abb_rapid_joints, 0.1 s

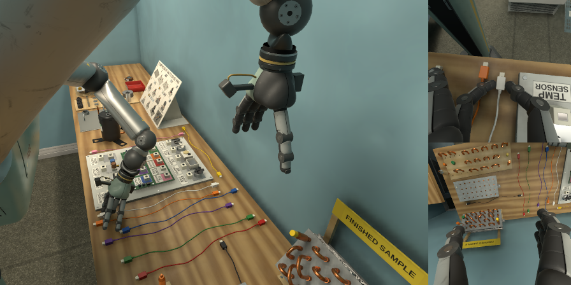R joints 141 20 -127 94 -71 46 65, 540 -147 522, 0 0 -100, 0 100 0, 126, tips 0 -75 145, 23 74 147, 0 74 147, -23 74 147. L joints 53 54 -103 98 -70 1 47, 213 295 20, -56 -11 -82, -10 99 -7, 14, tips 0 19 145, 23 -98 133, 0 -13 147, -23 -98 133. Torso joints 927. Base. Camera 262 -538 807, 34 78 -53, 92 -38 5
T_ROB_R: MoveAbsJ [140.9,19.9,-127.4,93.8,-71.5,45.7,65.5], vmax, fine, tool0;
T_ROB_R: g_MoveTo 126.1;
T_ROB_R: Set_thumb [0.0,-75.3,145.1];
T_ROB_R: Set_index [23.0,73.6,146.7];
T_ROB_R: Set_middle [0.0,73.6,146.7];
T_ROB_R: Set_ring [-23.0,73.6,146.7];
T_ROB_L: MoveAbsJ [53.1,54.0,-103.3,98.3,-70.1,0.7,46.5], vmax, fine, tool0;
T_ROB_L: g_MoveTo 14.2;
T_ROB_L: Set_thumb [0.0,18.6,145.4];
T_ROB_L: Set_index [23.0,-97.9,133.3];
T_ROB_L: Set_middle [0.0,-13.3,147.2];
T_ROB_L: Set_ring [-23.0,-97.9,133.3];
Set_torso [927.2];
Set_base [0.0,0.0,0.0];

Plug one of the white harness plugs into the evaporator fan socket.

T_ROB_R: MoveAbsJ [140.9,19.9,-127.5,93.7,-71.5,45.7,65.4], vmax, fine, tool0;
T_ROB_L: MoveAbsJ [52.8,54.0,-103.3,98.1,-69.3,0.8,45.9], vmax, fine, tool0;
T_ROB_L: g_MoveTo 0.0;
T_ROB_L: Set_thumb [0.0,-7.4,132.4];
T_ROB_L: Set_index [23.0,-98.9,132.3];
T_ROB_L: Set_middle [0.0,24.7,123.3];
T_ROB_L: Set_ring [-23.0,-98.9,132.3];
Set_base [0.0,-0.1,0.0];
